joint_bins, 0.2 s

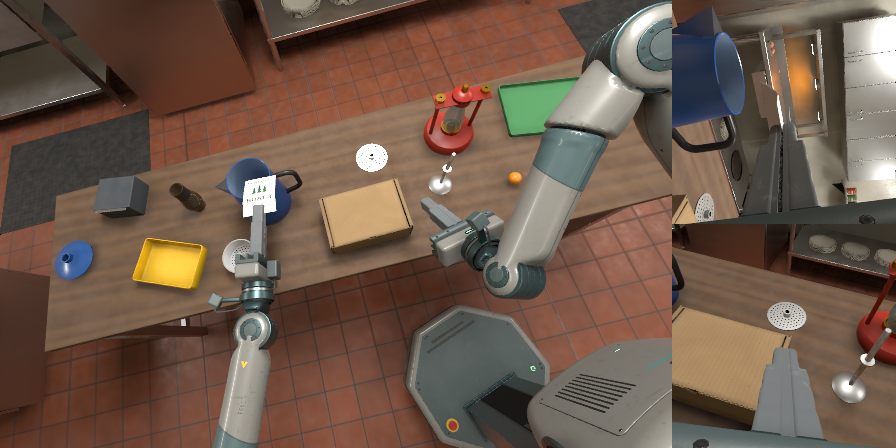R joints 111 1 -113 133 -126 100 142, 537 19 220, 81 -7 -58, -12 -99 -4, 0. L joints 51 72 -62 111 -15 -10 2, 722 349 259, 89 -45 -7, 6 -2 100, 0. Torso joints 739. Base. Camera 374 276 911, 33 -8 -94, -52 -85 -11

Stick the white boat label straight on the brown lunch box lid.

128 130 127 127 126 124 124 0 126 121 122 151 128 96 121 0 128 128 128 128
